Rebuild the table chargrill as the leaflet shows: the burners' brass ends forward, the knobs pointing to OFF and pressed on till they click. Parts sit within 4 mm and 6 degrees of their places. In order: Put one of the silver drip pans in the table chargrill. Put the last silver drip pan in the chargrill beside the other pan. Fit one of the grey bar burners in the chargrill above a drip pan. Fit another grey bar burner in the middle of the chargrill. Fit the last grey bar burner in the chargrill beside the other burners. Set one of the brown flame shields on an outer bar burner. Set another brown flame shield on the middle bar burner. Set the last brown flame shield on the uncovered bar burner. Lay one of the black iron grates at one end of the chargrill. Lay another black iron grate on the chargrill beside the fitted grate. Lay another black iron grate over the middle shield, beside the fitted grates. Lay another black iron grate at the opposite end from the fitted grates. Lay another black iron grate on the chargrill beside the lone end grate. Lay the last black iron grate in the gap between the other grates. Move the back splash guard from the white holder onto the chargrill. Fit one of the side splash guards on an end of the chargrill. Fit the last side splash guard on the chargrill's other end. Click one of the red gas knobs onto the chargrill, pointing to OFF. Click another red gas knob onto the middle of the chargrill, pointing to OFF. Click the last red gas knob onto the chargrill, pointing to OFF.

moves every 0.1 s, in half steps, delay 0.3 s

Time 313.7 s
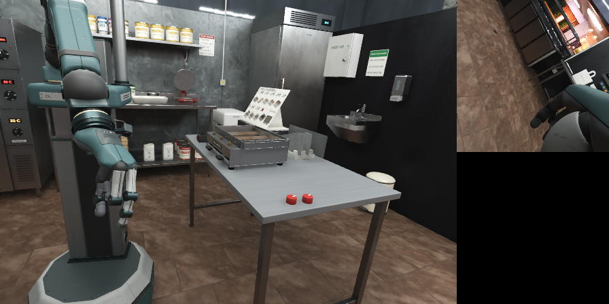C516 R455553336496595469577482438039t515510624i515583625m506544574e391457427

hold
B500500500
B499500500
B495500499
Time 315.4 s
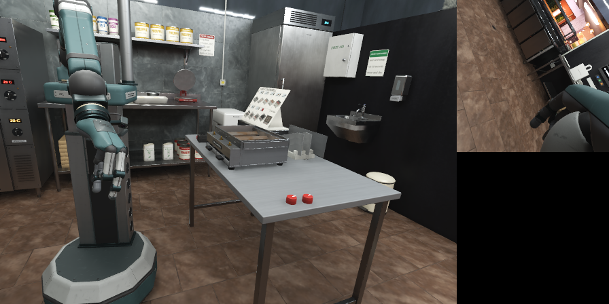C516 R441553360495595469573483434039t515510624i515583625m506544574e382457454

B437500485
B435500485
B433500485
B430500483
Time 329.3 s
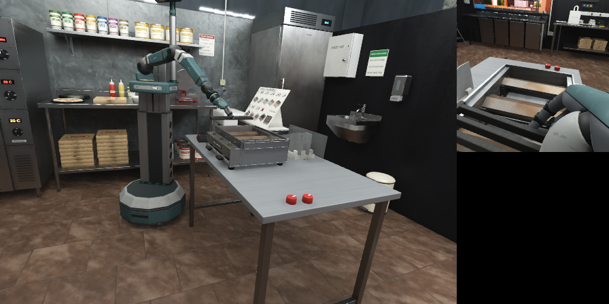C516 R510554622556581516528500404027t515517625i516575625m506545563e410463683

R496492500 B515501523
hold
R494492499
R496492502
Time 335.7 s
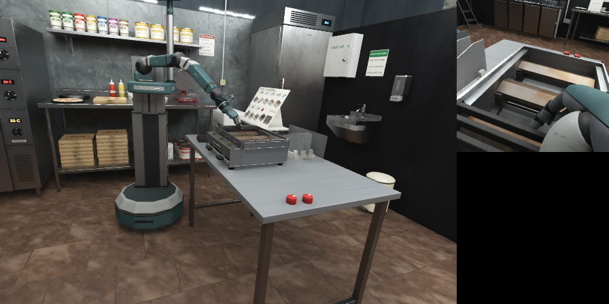C516 R519567618546585526534510406030t514515625i515577626m506544569e418475671

R495498511502500502500
R492500515t500499500i500498500m500500503
R492500515500498500500
R492500517i500495500
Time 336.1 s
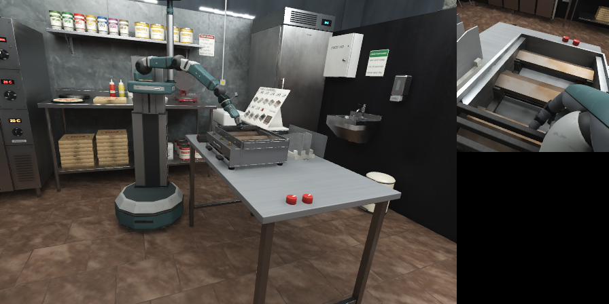C516 R519566619540586532530521407027t515518624i515578626m506544571e419479671

R493502513t500499500
Ri500493499
Ri500493499
R500500504i500492499
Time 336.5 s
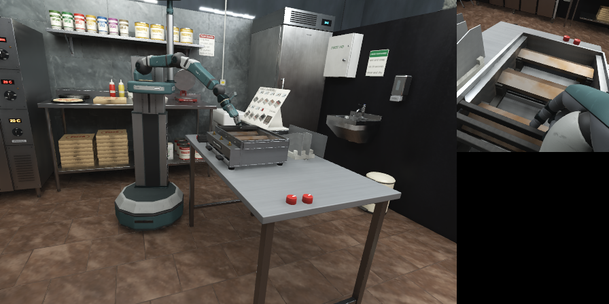C516 R518566622539586532530521407029t515518624i515581626m506544574e419475672

hold
Ri500493499
R498498500
R500486496i501492499
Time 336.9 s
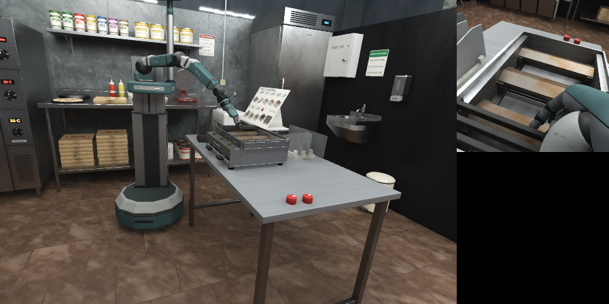C516 R518566622539586532531521407028t515517624i515578625m506544574e419474672

R501470494
R500450496i501493500
R500440498t500495500i500505501
R500440498i499509501
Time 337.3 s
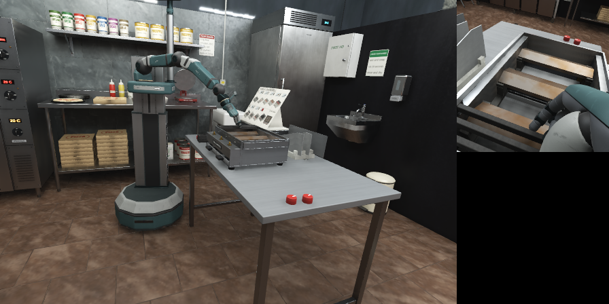C516 R518564622539586532530521407027t515517624i515575625m506544574e419474672

R498446500t500495500i499510500
R500456500t500496500i500507500
R500470500
R500486500
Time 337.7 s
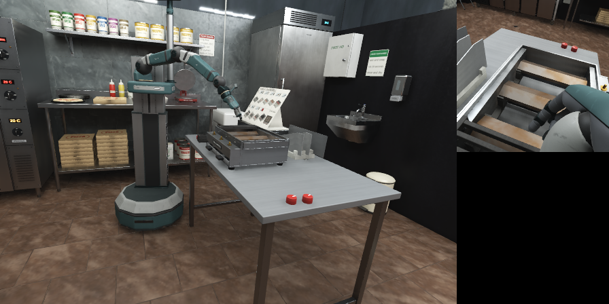C516 R518552622539586532530521407032t515514624i515578625m506544574e417466672

Rt500499500i500501500
hold
R500498500
hold
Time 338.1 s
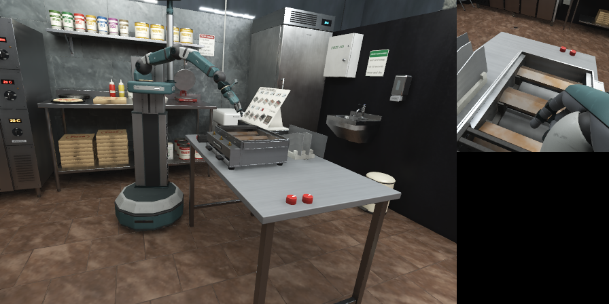C516 R518547621539586532530521407038t515511624i515583625m506544574e416462673

hold
B495500502
B483500508
B467499518
R499496508 B455498530
R501496510 B448498533
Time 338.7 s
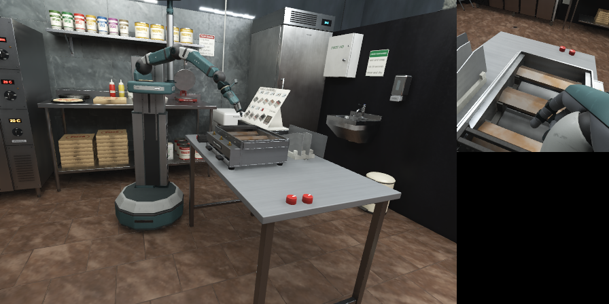C516 R518547621539586532530521407039t515510624i515584625m506544574e416462673

B447497532
B453497529
B464498521
B479498512
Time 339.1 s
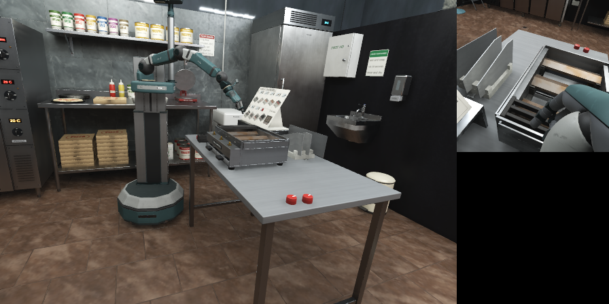C516 R522546653537586534535521409039t515510624i515584625m506544574e417462694

R499502492
hold
hold
hold
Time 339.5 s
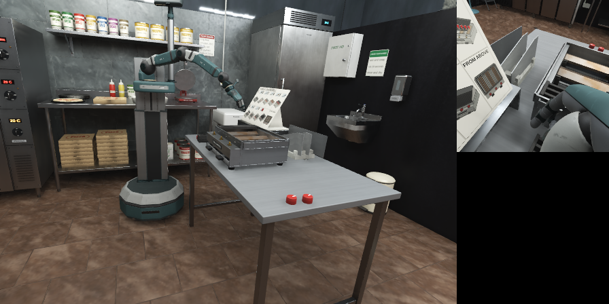C516 R524546676536586536541521411039t515510624i515584625m506544574e417462715

hold
hold
hold
hold
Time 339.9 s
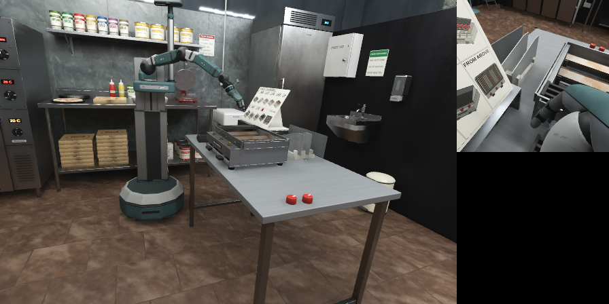C516 R524546675536586536540521411039t515510624i515584625m506544574e417462715

hold
R487514487498502498500 B500500500
R475532471496504496500
R463548456493506491500
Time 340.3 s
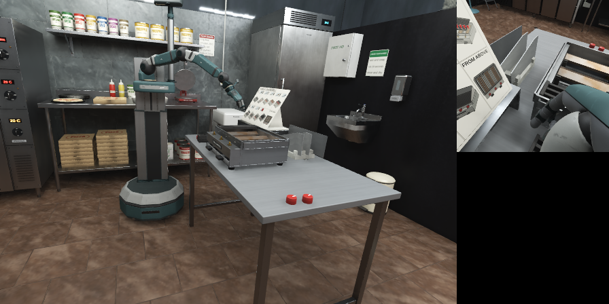C516 R524546674536586536540521411039t515510624i515584625m506544574e417462715

R456560447491506489500
R448568440491508489500
R446570438491508489500
R447570436489508491500
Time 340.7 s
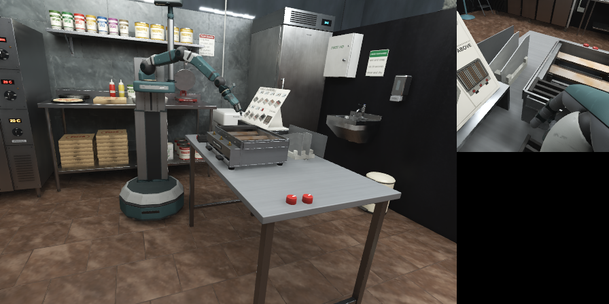C516 R518554667541586532538516409039t515510624i515584625m506544574e416462712

R447570436489508491500
R454568445491508491500
R463566456493506493500
R477556471494504495500
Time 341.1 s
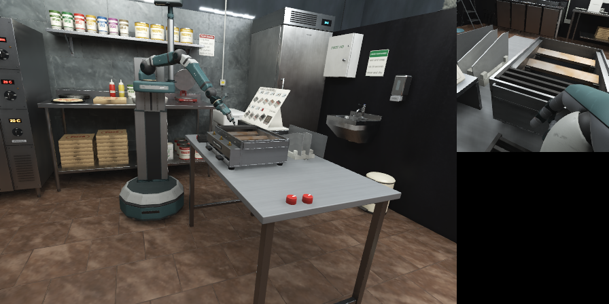C516 R508569654548584523534506406039t515510624i515584625m506544574e413467705

R489542489
R494524495
hold
hold
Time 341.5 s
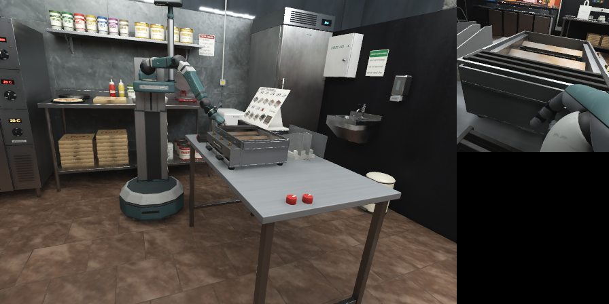C516 R502582646553583517530500405039t515510624i515584625m506544574e412477700

hold
R498516500
R498536500
R498548500
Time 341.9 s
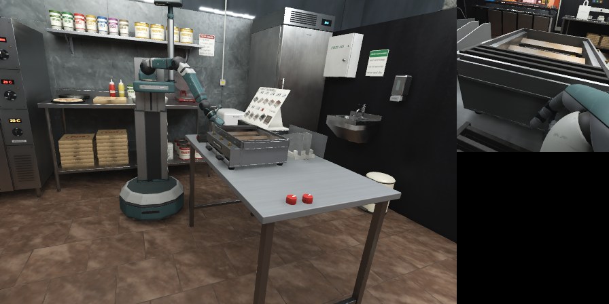C516 R501584645553583517530500405039t515510624i515584625m506544574e412480699

R498550500
R498544500
R498530500
R498516500
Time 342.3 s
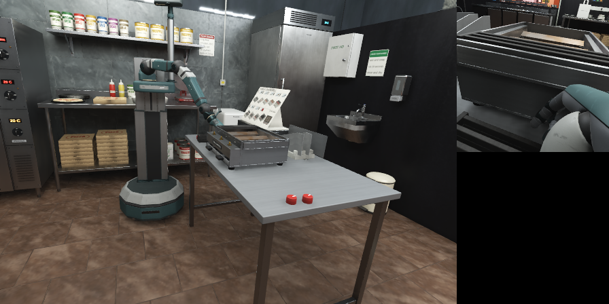C516 R501592645553583517530500405039t515510624i515584625m506544574e412485699

hold
hold
Rt500506500i500495500
hold
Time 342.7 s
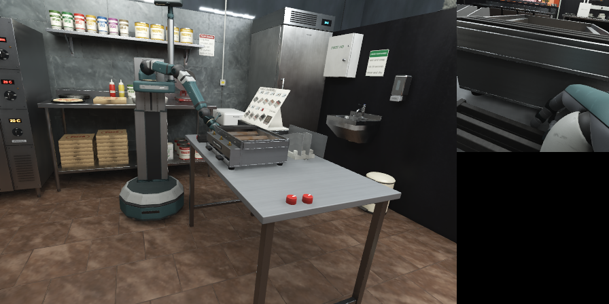C516 R501598645553583517530500405039t515510624i515584625m506544574e412492699

Ri500495500
Rt500504500i500495500
Ri500495500
Rt500498500i500498500
Rt501509499i501490499m500500499
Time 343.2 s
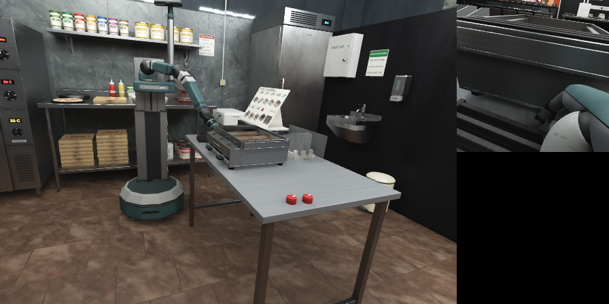C516 R501598645553583517530500405031t515515624i515579625m506544574e412493699

Rt502521496i502479495m500500497
Rt503530493i504471492
Rt502529493m500500497
Rt502531492i503470491m500500497
Rt502530492m500500497
Ri503470491m500500497
hold
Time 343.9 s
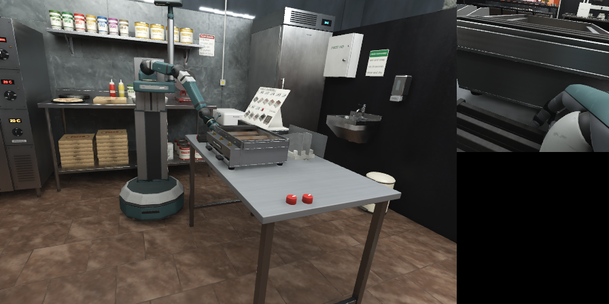C516 R501598645553583517530500405027t516517624i516575625m506544571e412493699

Rm500500497
R498496500
R498476500m500500497
R500454500
R502430498
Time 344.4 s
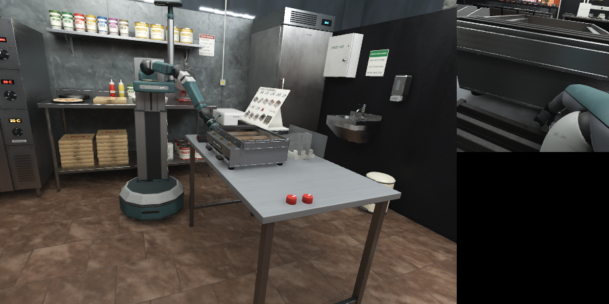C516 R501598645553583517530500405027t515518624i515575625m506544567e412493699

R498418498t505530492m500501498
R498408498
R500400498500500500500
R498396486500502500500
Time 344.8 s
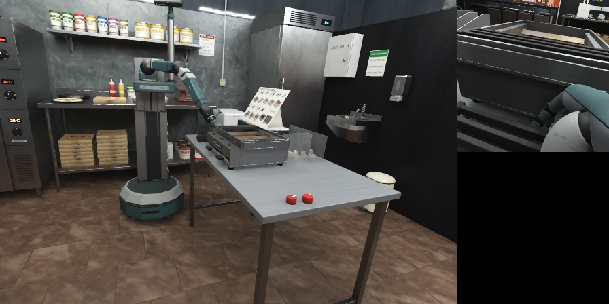C516 R501590645553583517530500405027t513518624i515575625m506544564e412485699

R493396471500504500500
R490408459500506500500
R491422455500506500500
R492442461500506500500
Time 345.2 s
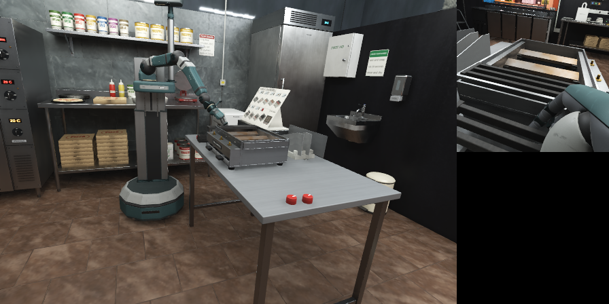C516 R500571644553583516529500404027t514518624i515575625m506545562e410468700

R495458473
R496476485
hold
hold
